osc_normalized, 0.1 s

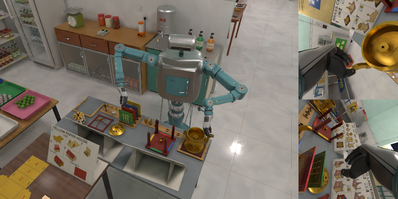R 432 -394 247, 38 -13 -92, 68 71 18, 28, tips 15 25 124, 20 68 125, 4 68 125. L 524 319 214, 8 43 -90, -98 19 0, 23, tips 15 -28 124, 21 -65 125, 4 -66 125. Base. Camera 1635 196 1404, -73 -22 -64, -28 96 -1

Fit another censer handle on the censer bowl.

[0.000, 0.000, 0.000, 0.000, 0.000, 0.000, 0.42, 0.000, 0.000, 0.000, 0.000, 0.000, 0.000, 0.000, 0.000, 0.000, -0.041, -0.063, 0.013, 0.001, -0.001, -0.071, 0.48, 0.002, 0.009, 0.000, 0.000, -0.015, 0.000, 0.000, -0.006, 0.000, 0.000, 0.000, 0.000]
